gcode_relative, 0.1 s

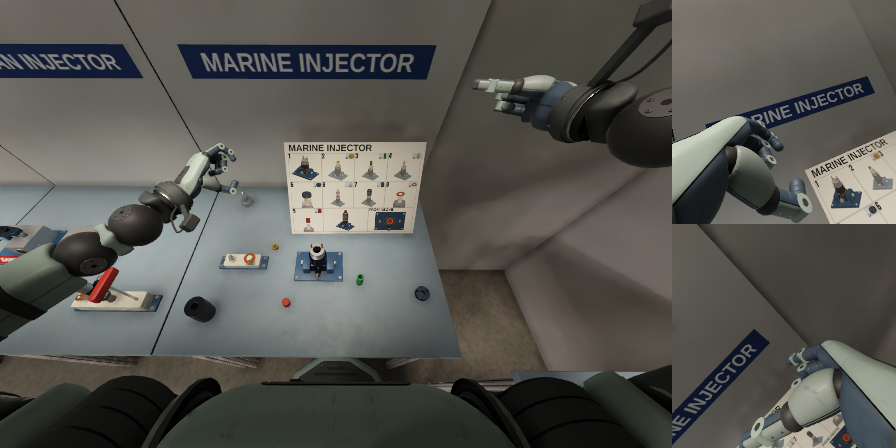R 502 -229 512, 63 77 -13, 70 -63 -34, 61, tips 13 -11 103, 13 89 104, 5 37 62, -9 34 56. L 506 214 339, 54 -64 -54, -72 -3 -69, 23, tips 13 -14 92, 14 -64 92, 5 -37 61, -8 -34 54. Base. Head 0 54. Camera 126 0 677, 58 0 -81, 0 -100 0

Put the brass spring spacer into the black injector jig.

T1 G91 G1 X0.0 Y0.0 Z0.0 A0.0 B0.0 C0.0 S60.6
T2 G91 G1 X-1.1 Y-1.2 Z-22.5 A5.0 B0.4 C-3.1 S22.9
T2 M100 (thumb) 0.0 -2.3 0.2
T2 M100 (index) 0.3 3.9 -0.2
